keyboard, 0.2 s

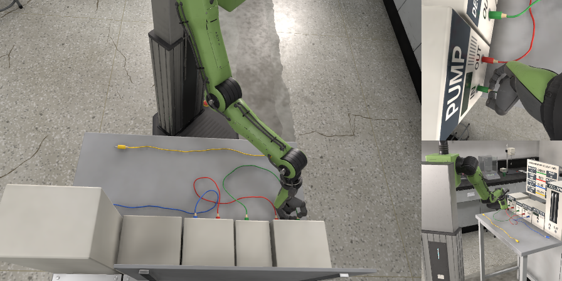R 367 967 239, 69 50 -52, -57 82 2, 0, tips 18 37 105, 23 53 107, 6 44 63, -11 43 56. Base. Camera 1008, 8 88 46, 100 -9 0

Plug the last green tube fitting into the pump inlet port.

> a1 s2 B 0 0 0.1
